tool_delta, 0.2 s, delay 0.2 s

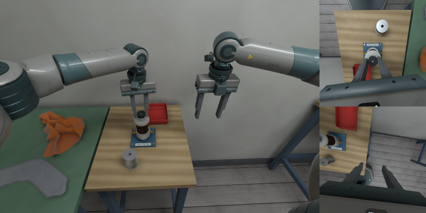R 187 407 441, -1 100 0, 100 1 4, 72. L -83 457 500, 0 100 0, -98 0 -18, 36. Base. Head -22 39. Camera 623, 0 64 77, 100 0 0

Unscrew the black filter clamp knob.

R500500500 L499500499500500375489 B500500500
